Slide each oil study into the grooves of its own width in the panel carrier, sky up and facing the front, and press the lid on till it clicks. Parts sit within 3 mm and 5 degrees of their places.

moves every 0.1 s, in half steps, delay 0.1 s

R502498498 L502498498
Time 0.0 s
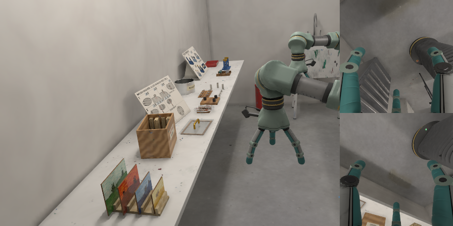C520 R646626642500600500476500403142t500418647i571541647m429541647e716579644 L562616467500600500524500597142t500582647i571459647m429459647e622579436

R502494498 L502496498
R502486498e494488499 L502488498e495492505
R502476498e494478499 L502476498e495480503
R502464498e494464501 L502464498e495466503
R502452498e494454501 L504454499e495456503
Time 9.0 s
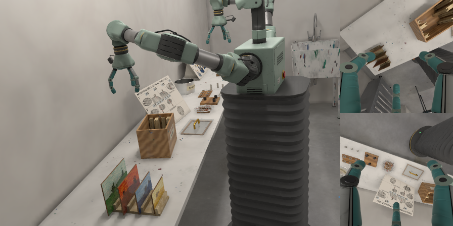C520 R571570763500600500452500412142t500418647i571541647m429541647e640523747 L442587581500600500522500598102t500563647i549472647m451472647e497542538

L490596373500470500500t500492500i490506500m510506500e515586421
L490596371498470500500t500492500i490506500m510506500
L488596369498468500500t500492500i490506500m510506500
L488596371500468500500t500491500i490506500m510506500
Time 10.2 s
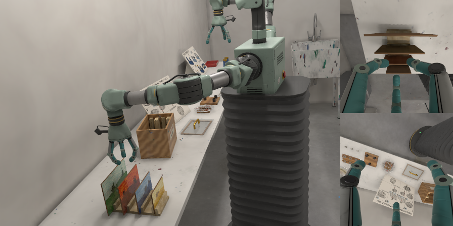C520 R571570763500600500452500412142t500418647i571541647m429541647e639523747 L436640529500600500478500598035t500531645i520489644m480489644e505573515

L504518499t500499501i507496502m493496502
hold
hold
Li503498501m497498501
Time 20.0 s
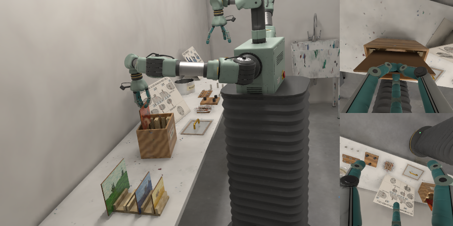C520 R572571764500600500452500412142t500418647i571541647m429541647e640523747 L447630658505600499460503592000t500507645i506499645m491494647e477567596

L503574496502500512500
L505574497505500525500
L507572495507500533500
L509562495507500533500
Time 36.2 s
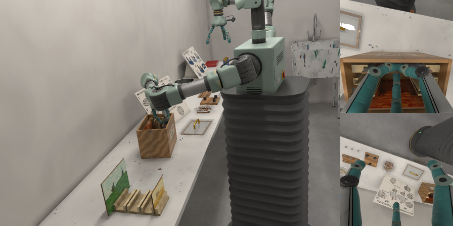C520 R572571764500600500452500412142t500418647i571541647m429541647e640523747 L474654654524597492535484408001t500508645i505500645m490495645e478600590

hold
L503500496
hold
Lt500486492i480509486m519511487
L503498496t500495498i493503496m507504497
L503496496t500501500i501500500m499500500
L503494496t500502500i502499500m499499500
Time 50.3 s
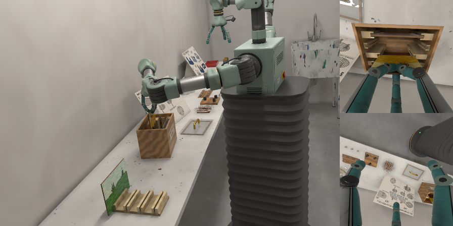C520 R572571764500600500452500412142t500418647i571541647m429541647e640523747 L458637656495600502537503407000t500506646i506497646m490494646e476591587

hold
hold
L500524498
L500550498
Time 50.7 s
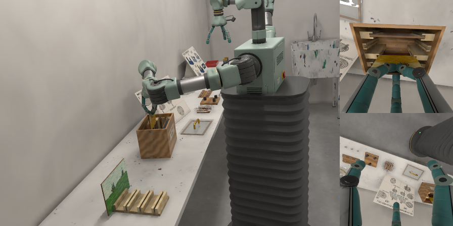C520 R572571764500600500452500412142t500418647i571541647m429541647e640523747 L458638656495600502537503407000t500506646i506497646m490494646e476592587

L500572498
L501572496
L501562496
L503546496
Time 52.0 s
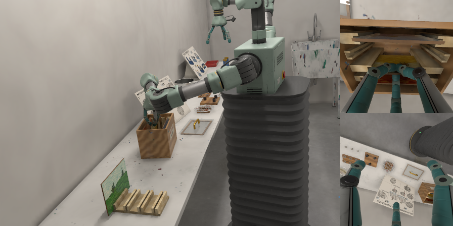C520 R572571764500600500452500412142t500418647i571541647m429541647e640523747 L458654657495600502537503407002t500506646i506496646m489493647e478602587

L501488496t500503499i503498499m498499499
L501474496t500504499i503498499m497499499
L501456496t500507500i505497500m496498500
L502438498500502498500
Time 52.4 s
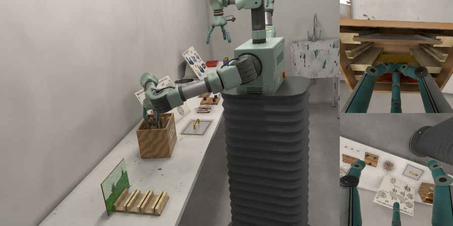C520 R571571764500600500452500412142t500418647i571541647m429541647e640523747 L458652656495600502537503407009t500510646i509495645m486491646e478600587

L502428498499502496500i503498501m499500500
L500430498499502496500i502499501m502502500
L500442498499502496500
L501462496
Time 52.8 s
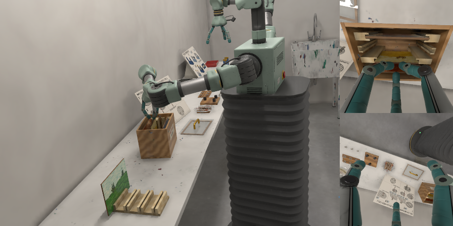C520 R572571764500600500452500412142t500418647i571541647m429541647e640523747 L458641656497600501536502407016t500515646i513493646m485491646e476592588

hold
hold
hold
hold
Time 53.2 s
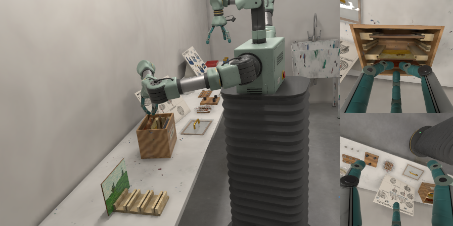C520 R572571764500600500452500412142t500418647i571541647m429541647e640523747 L458637656498600501536501407015t500515646i513492647m486492646e476591588

L494498471500502500500t500509500i508495500m493496500
L484498439t500515500i513492500m487493500
L472500399500504500500m488493500
L464500374500506500500
L456500354
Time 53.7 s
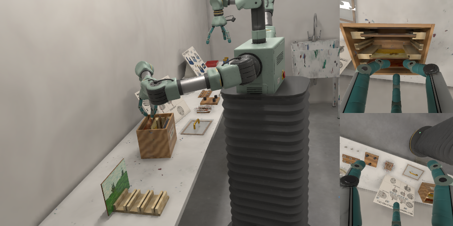C520 R572571764500600500452500412142t500418647i571541647m429541647e640523747 L455638645498600501534501406041t500529646i524486647m475486646e476590575

L453500346500506498500
L456500342498506498500
L454500342498506500500
L456500344498506500500
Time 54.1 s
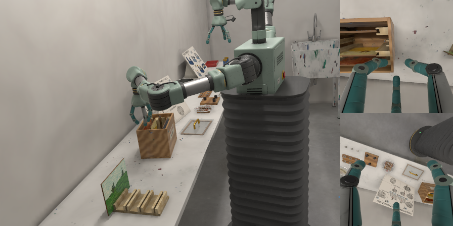C520 R572570764500600500452500412142t500418647i571541647m429541647e640523747 L447638619499600501531501405045t500530646i526485647m473485646e481589554

L454500344
L454500344500506500500
L454500342500506500500
L456500342500506500500
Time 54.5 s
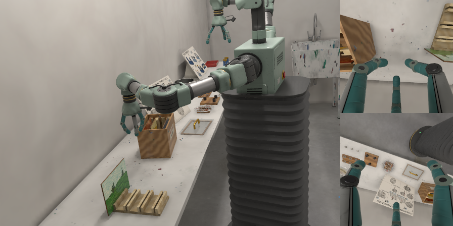C520 R571570764500600500452500412142t500418647i571541647m429541647e640523747 L438638592499600501528501404045t500530646i526485647m473485646e488586538

L456498342498506500500
L456498344
L455498346498506500500
L457500352
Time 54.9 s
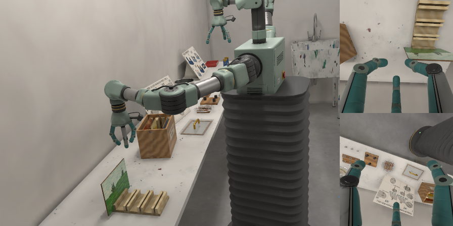C520 R571570763500600500452500412142t500418647i571541647m429541647e639523747 L430639564500600500525500403045t500530646i526485647m473485646e493584530

L459500363500506500500
L470500387
L478498416
L489496452498502502500
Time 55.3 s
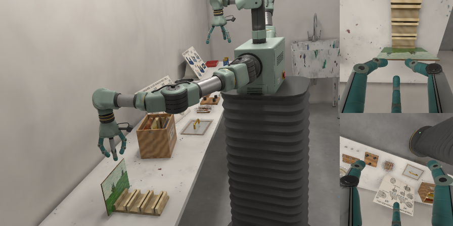C520 R571570763500600500452500412142t500418647i571541647m429541647e639523747 L424639543501600501522501402045t500530646i526485647m473485646e493583529

hold
hold
hold
hold
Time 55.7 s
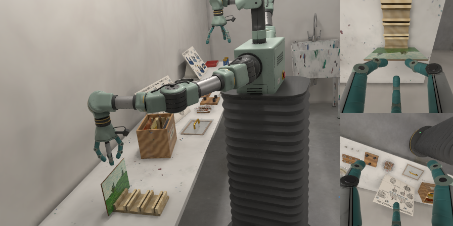C520 R571570763500600500452500412142t500418647i571541647m429541647e639523747 L422639537500600500521500402045t500530646i526485647m473485646e492583530

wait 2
L504496503
L503496505
L503496505
hold
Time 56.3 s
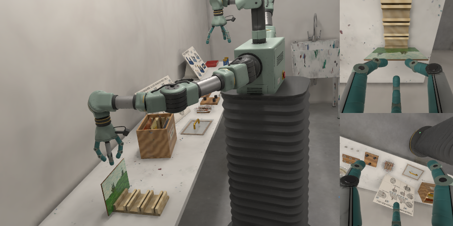C520 R571570763500600500452500412142t500418647i571541647m429541647e639523747 L422639537500600500521500402045t500530646i526485647m473485646e493583530

hold
hold
L504516503t500495500i496503500m504502500
L502534502
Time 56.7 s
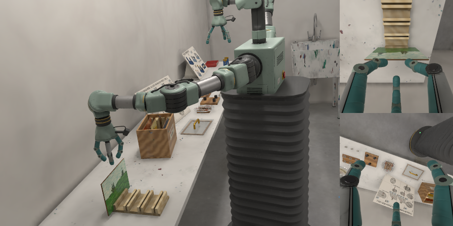C520 R571570763500600500452500412142t500418647i571541647m429541647e639523747 L422640538500600500521500402044t500529646i526485647m474485646e492583530

L502552502i496503500m504502500
L502556500t500495500i496502500m504502500
L502552500i496502500m504502500
L502544498t500496500i496502500m504502500
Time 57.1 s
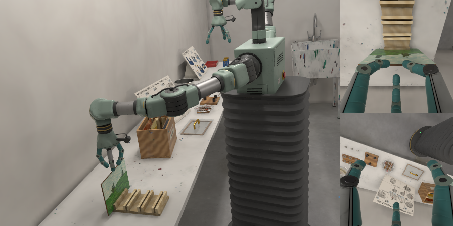C520 R571570763500600500452500412142t500418647i571541647m429541647e639523747 L422649538500600500521500402032t500523646i521488647m479487646e492587531

L504530499t500495500i495502500m504503500
L504518501i496502500m504503500
Lt500495500i496503500m504503500
Lt500495500i496503500m504502500
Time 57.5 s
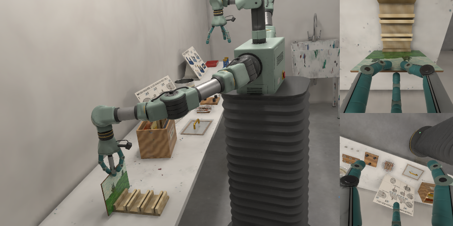C520 R571570763500600500452500412142t500418647i571541647m429541647e639523747 L422654538500600500521500402021t500518646i516491647m483491647e492589531

Lt500495500i495503500m504502500
Lt500495500i495502500m504502500
Lt500495500i495503500m504502500
Lt500495500i495503500m504503500
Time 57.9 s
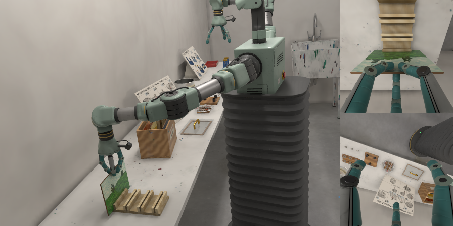C520 R571570763500600500452500412142t500418647i571541647m429541647e639523747 L422654538500600500521500402010t500512647i511494647m487493647e492589531

Lt500495500i495503500m505503500
Lt500495500i495503500m500500499
Li498501499m502501499
Lt500492495i489506493m512507493
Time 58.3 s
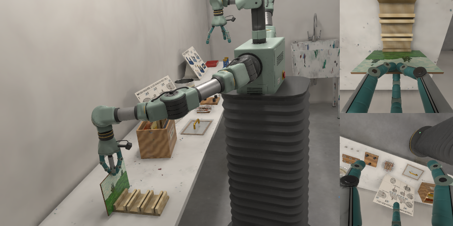C520 R571570763500600500452500412142t500418647i571541647m429541647e639523747 L422654538500600500521500402005t500508648i507496648m487493647e492589531

Lt500485490i480511485m523513486
Lt500479485i473515477m529517478
L504494501t500480486
L504476501t500480487i475514479
L504452499
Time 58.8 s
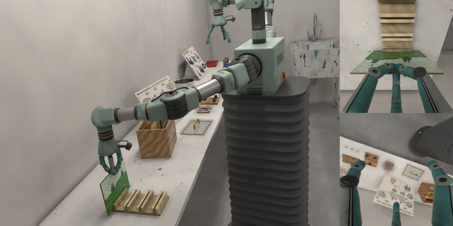C520 R571570763500600500452500412142t500418647i571541647m429541647e639523747 L422654538500600500521500402000t500506645i505497645m490494646e492589531

L504422499
L504398501
L504380501
L504370503
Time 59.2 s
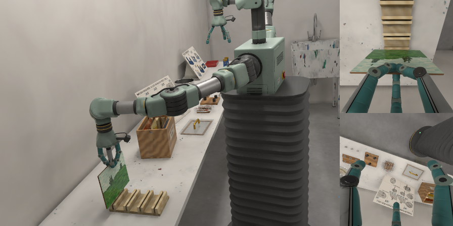C520 R571570763500600500452500412142t500418647i571541647m429541647e639523747 L422641538500600500521500402000t500506646i505497645m490494646e492582530

L504366501
L504368503
L504386501
L504408501
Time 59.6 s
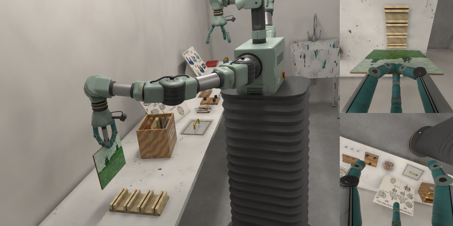C520 R571570763500600500452500412142t500418647i571541647m429541647e639523747 L422621538500600500521500402000t500506646i505497645m490494646e492574531

L504442501
hold
hold
hold
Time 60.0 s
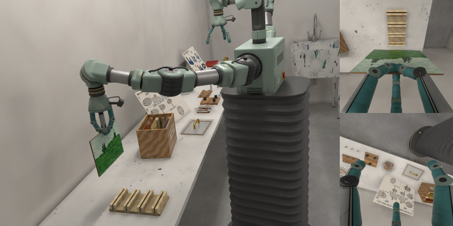C520 R571570764500600500452500412142t500418647i571541647m429541647e639523747 L422609538500600500521500402000t500506645i505497645m490494646e491568534

L512496526
L525496554500498500500
L538496590500496500500
L548494614502494500500
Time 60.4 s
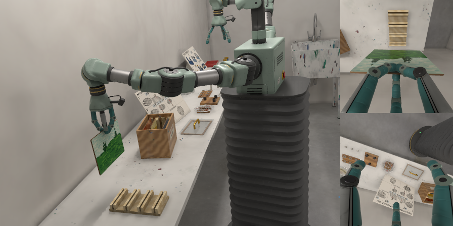C520 R571570763500600500452500412142t500418647i571541647m429541647e639523747 L424610543500600500522500402000t500506645i505497645m490494646e492569532

L556494633502494502500
L560494642
L562494646502494500500
L562494646502494500500
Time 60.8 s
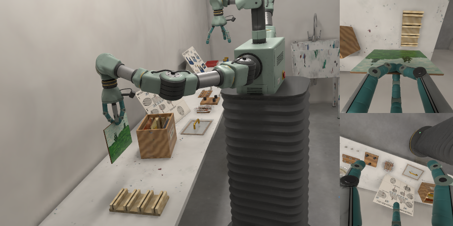C520 R571570763500600500452500412142t500418647i571541647m429541647e639523747 L432609566499600500525500403000t500506645i505497645m490494646e491572532

L560494646502494500500e471498548
L560496646502494500500e467492558
L560496646502494500500
L560496646502494500500
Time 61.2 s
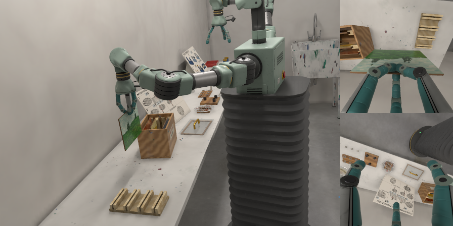C520 R571570764500600500452500412142t500418647i571541647m429541647e639523747 L442609592498600500528501404000t500506645i505497645m490494646e486571541

L560494644
L560494644502494500500
L560494644e466496608
L560496644502494502500e471494615
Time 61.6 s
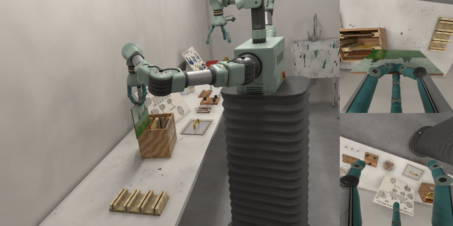C520 R571571764500600500452500412142t500418647i571541647m429541647e640523747 L452609617498600501532501405000t500506645i505497645m490494646e479571558

L558494642502494502500
L557496637502494502500
L551496623
L542498601502496500500
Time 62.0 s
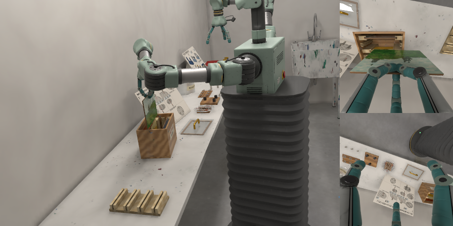C520 R572571764500600500452500412142t500418647i571541647m429541647e640523747 L462608642497600501535502406000t500506645i505497645m490494646e476571578

L531504569
L519512539
L510520516
L504524503502500500500
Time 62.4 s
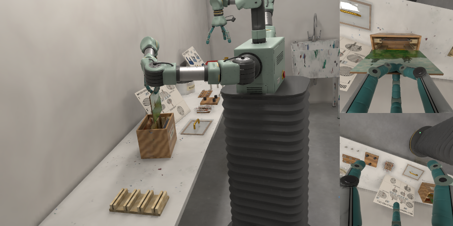C520 R572571764500600500452500412142t500418647i571541647m429541647e640523747 L467610655497600501536502407000t500506645i505497645m490494646e476572587

L502518498
hold
hold
hold
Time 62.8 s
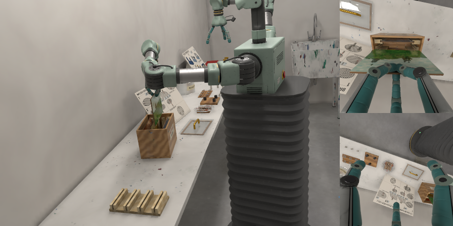C520 R571570764500600500452500412142t500418647i571541647m429541647e640523747 L467613655497600502536503407000t500506645i505497645m490494646e476574587

hold
L501498496
hold
L499498494
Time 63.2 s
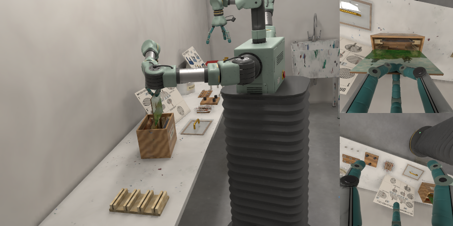C520 R572571764500600500452500412142t500418647i571541647m429541647e640523747 L467613655497600502536503407000t500506645i505497645m490494646e476574587

L499498492
L499498492
hold
hold
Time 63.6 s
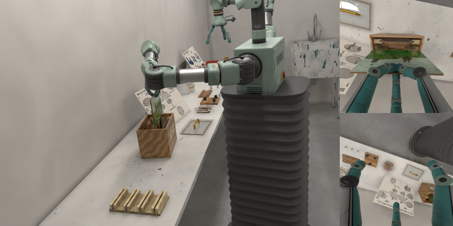C520 R572571764500600500452500412142t500418647i571541647m429541647e640523747 L466613655497600502536503407000t500506645i505497645m490494646e476574586

hold
L502512498502498502500
L502528498
L503538496
L501536496
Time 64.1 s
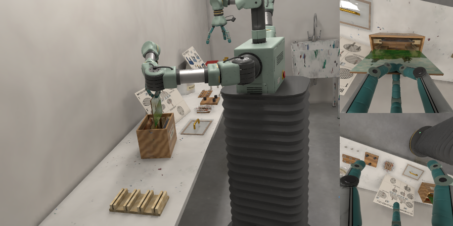C520 R572571764500600500452500412142t500418647i571541647m429541647e640523747 L467616655496600502537503407000t500506645i505497645m490494646e476576586

L501532496
L501526496
L503516496
hold
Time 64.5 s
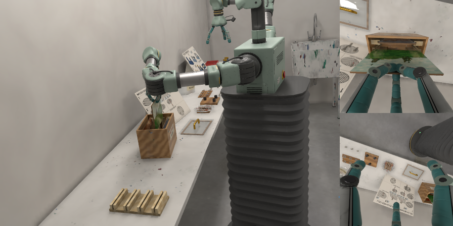C520 R572571764500600500452500412142t500418647i571541647m429541647e640523747 L466623655496600502537504407000t500506645i505497645m490494646e476582585

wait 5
L502496498
hold
hold
hold
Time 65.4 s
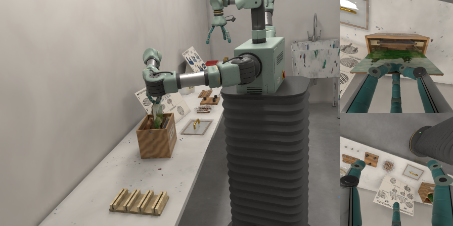C520 R572571764500600500452500412142t500418647i571541647m429541647e640523747 L467623655496600502537504407000t500506645i505497645m490494646e476582585

L501520496
L501546496
L501572496
L500582498
L500590498
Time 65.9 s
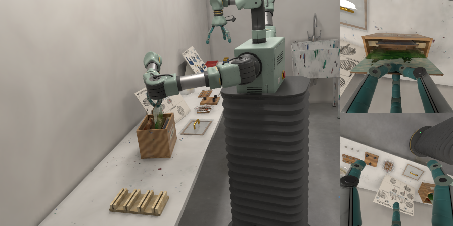C520 R572571764500600500452500412142t500418647i571541647m429541647e640523747 L467632655496600502537503407000t500506645i505497645m490494646e476589585

L503590496
L503580496
L503566496
L500552498
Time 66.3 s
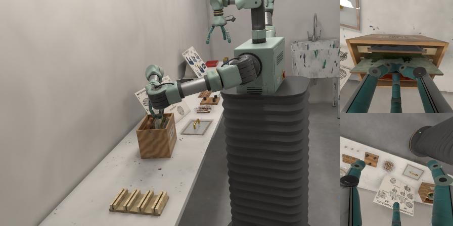C520 R572571764500600500452500412142t500418647i571541647m429541647e640523747 L467646655496600502537503407000t500506645i505497645m490494646e477597584

L500540498
L501524496
hold
hold
